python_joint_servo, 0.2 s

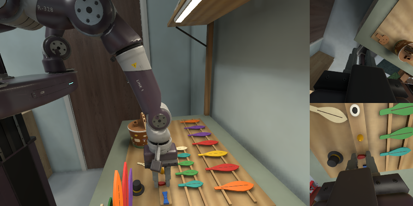R joints -2 67 22 71 1 19 -89, 488 -171 39, -1 0 -100, 100 1 -1, 25. L joints 39 17 26 103 0 33 -16, 345 413 291, 1 0 -100, 39 -92 0, 24. Torso joints 876. Base. Camera 472 -540 413, 3 96 -30, 100 -5 -6
right.servo_j([-0.040, 1.175, 0.385, 1.246, 0.010, 0.339, -1.552])
right.gripper.move(0.025)
left.servo_j([0.672, 0.296, 0.462, 1.803, 0.009, 0.569, -0.277])
left.gripper.move(0.024)
torso.move(0.876)
base.move(0.000, 0.000, 0.000)

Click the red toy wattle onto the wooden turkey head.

right.servo_j([-0.038, 1.176, 0.384, 1.245, 0.007, 0.344, -1.548])
right.gripper.move(0.000)
